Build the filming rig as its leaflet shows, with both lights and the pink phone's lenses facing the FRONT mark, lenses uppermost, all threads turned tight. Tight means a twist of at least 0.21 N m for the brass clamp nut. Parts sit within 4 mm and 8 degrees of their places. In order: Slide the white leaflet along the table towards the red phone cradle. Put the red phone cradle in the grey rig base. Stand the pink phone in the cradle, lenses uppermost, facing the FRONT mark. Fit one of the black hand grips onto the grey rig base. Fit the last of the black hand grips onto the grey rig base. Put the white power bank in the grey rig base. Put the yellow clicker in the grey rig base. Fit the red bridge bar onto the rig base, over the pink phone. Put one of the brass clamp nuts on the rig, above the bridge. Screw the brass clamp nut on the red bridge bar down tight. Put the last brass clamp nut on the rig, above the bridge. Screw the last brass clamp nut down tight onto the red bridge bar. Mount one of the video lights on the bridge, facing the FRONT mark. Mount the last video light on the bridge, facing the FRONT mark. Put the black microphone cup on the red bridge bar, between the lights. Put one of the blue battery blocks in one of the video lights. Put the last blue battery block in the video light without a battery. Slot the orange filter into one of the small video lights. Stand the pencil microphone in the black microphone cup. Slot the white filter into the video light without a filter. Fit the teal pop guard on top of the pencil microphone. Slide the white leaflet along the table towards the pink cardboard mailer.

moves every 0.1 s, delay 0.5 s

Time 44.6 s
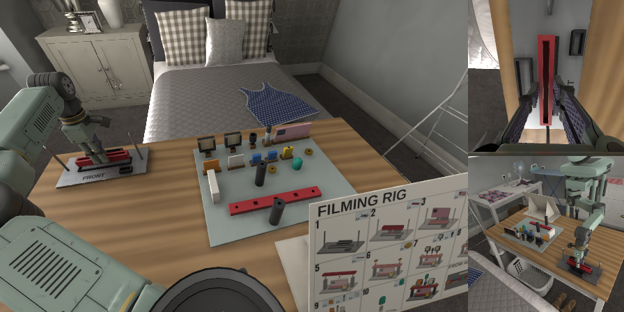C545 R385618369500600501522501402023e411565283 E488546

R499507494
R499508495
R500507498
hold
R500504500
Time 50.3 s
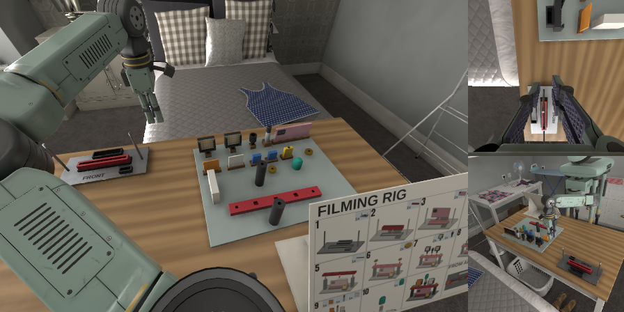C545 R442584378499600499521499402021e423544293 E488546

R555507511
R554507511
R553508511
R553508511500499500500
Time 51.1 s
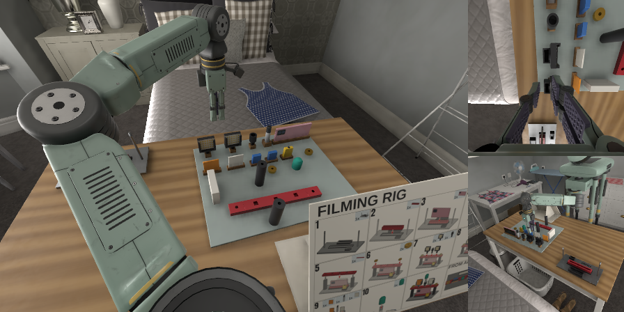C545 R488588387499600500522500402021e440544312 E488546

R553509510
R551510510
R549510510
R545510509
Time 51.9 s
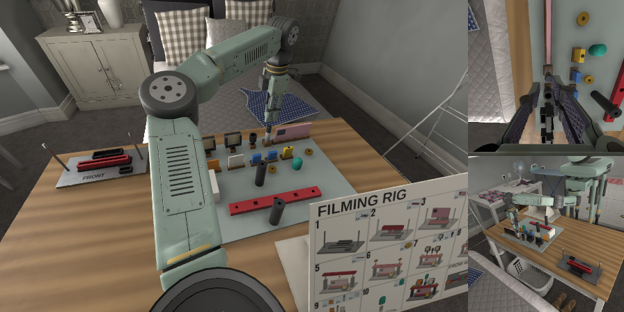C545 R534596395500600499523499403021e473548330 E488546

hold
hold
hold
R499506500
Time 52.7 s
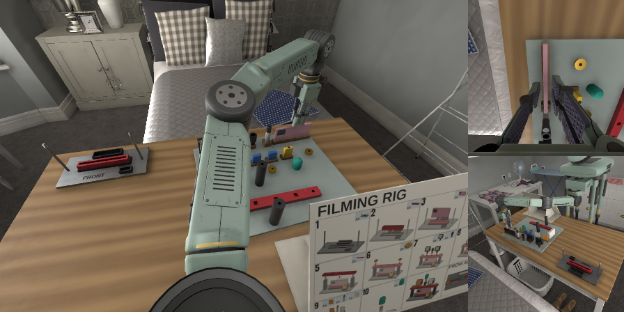C545 R558604400500600500523500403021e496554335 E488546

R500513500
R500507500
hold
hold
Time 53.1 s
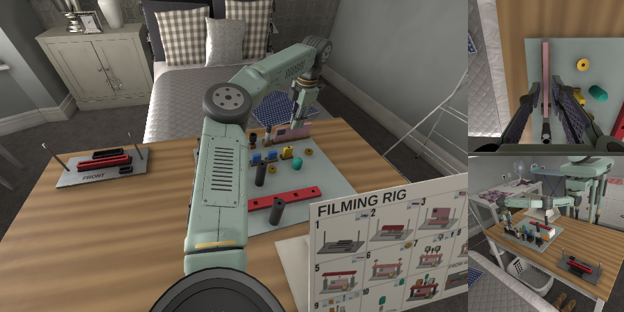C545 R557608400500600500523500403021e494556335 E488546

R500500500500500500479
hold
hold
hold
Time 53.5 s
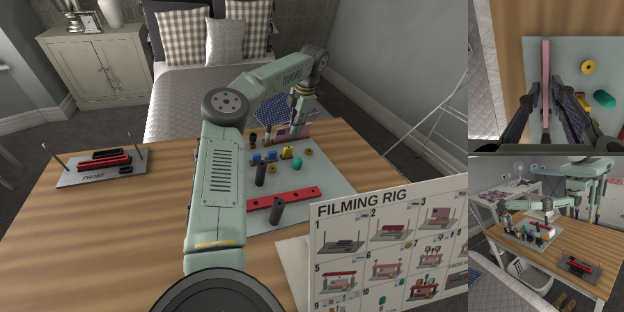C545 R557614400500600500524500403021e493559336 E488546

hold
hold
hold
hold
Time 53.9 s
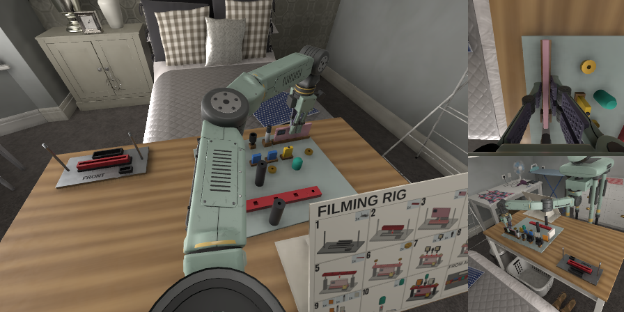C545 R557614400500600500524500403012e493559336 E488546

hold
hold
R500486500
R500470500
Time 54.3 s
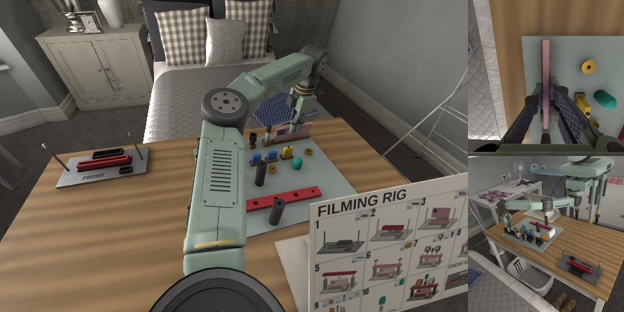C545 R557614400500600500524500403008e493559336 E488546

R497454499
R493447498
R486445497
R479448495
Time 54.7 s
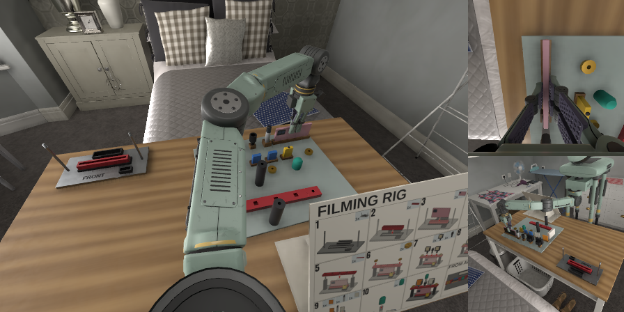C545 R557614400500600500524500403008e493559336 E488546

R469453492
R461460489
R453471488
R448480487e454484484
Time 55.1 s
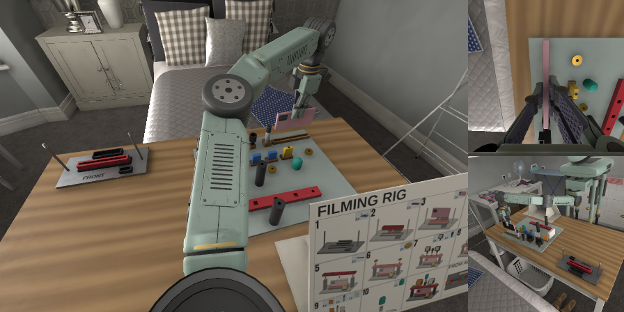C545 R555594399500600500524500403008e495551334 E488546

R445490486
R444497485499501500500
R445503485
R444507486
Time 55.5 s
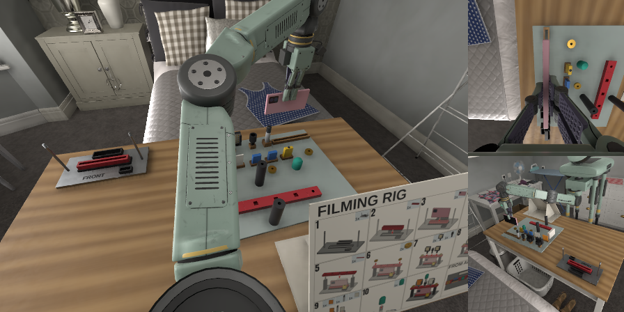C545 R541576396500600501524501403008e487541330 E488546

R444510486
R444511485
R444512485
R446511486
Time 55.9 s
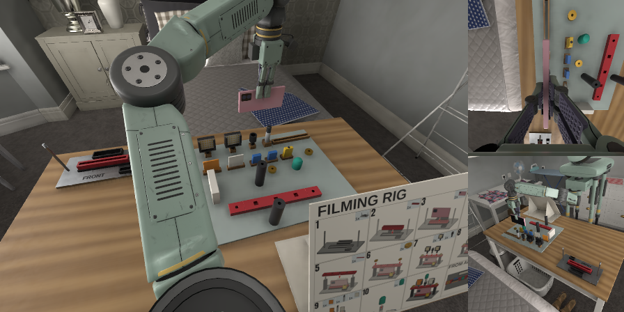C545 R518572390500600501523501403008e466536323 E488546

R445511486500501500500
R445511486
R446511486
R444511485
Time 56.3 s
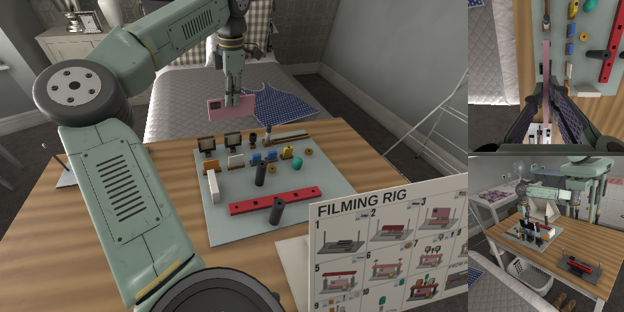C545 R495576384500600501523501403008e447537313 E488546

R445511485
R445510486
R446511486499501501500
R445511486
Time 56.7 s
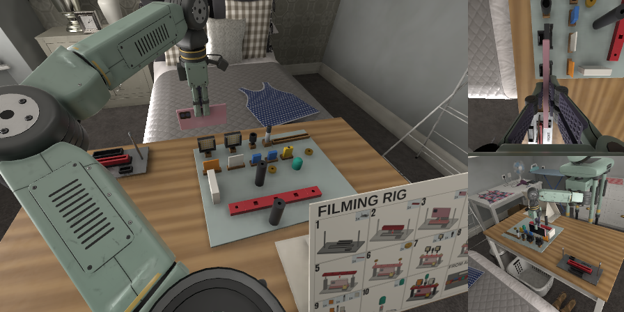C545 R472581379500600501522501402008e432541302 E488546

R445511486
R446511486500500500500
R445512486
R447512488
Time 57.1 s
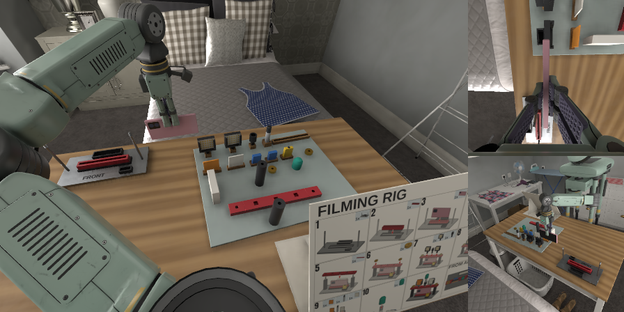C545 R448586373501600501522501402008e421545291 E488546

R447512490
R447513492
R448515496
R453515502
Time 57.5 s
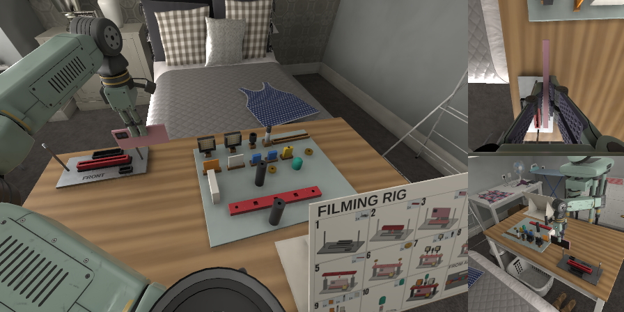C545 R425591367501600500521500402008e414549281 E488546

R459518509
R466519513
R479514509
R493505504
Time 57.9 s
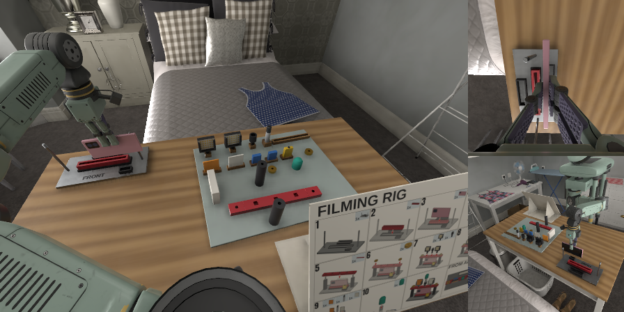C545 R402597364501600500521500402008e411554276 E488546

hold
hold
hold
hold
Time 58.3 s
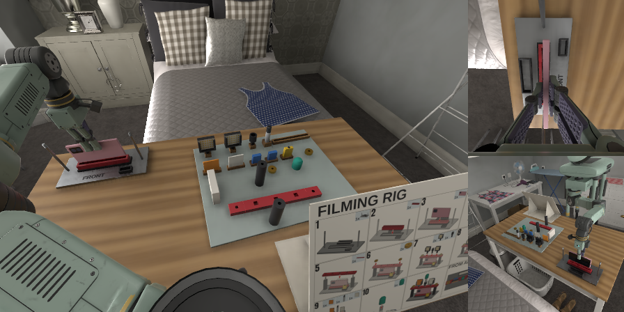C545 R385604367501600500521499402008e412558282 E488546

R501503500
R501506500
R500508500
R500506500
hold
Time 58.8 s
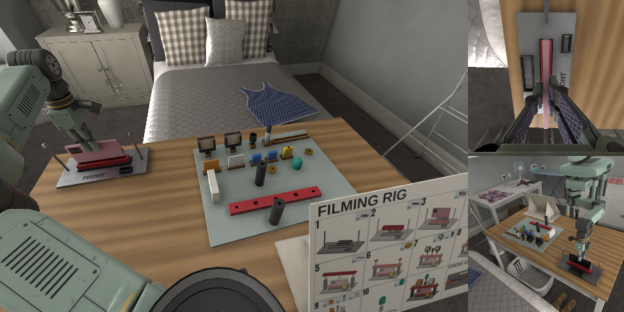C545 R385605368500600500521500402008e412559283 E488546

hold
R500500500
hold
hold
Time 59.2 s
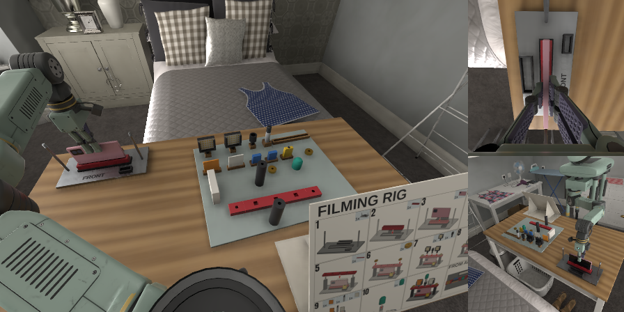C545 R385607368500600500521500402008e412560283 E488546

R500504500
R500508500
R500508500499500500500
R500506500499500500510
R500503500500500500509
hold
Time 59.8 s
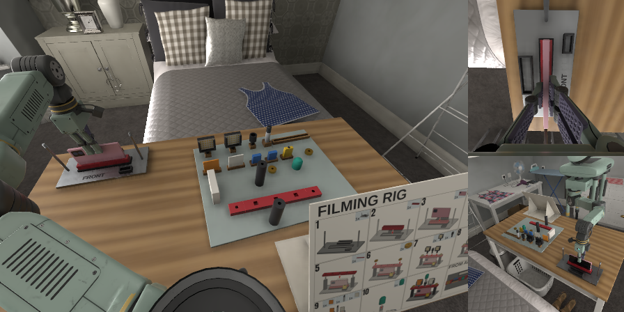C545 R385608368500600500521500402008e412561282 E488546

R500500500
hold
hold
hold
